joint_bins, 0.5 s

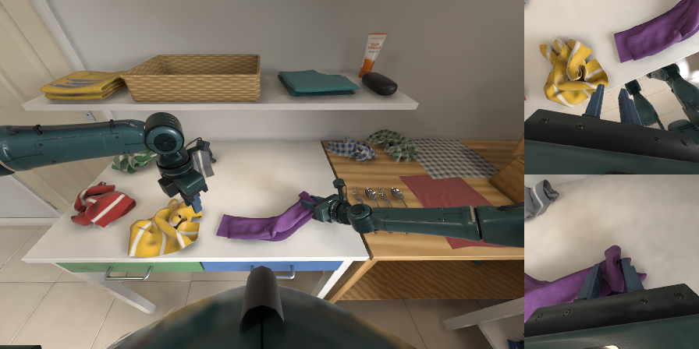R joints 69 50 -113 97 156 20 111, 542 -169 838, 71 46 -53, 50 -86 -6, 35. L joints 94 47 -99 114 90 -84 28, 411 179 985, 0 0 -100, -63 -78 -1, 26. Torso joints 437. Base. Head 0 43. Camera 112 0 1370, 73 0 -68, 0 -100 0

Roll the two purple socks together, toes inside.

127 127 129 131 132 132 130 53 128 128 128 128 128 128 128 60 128 128 128 128 128 128
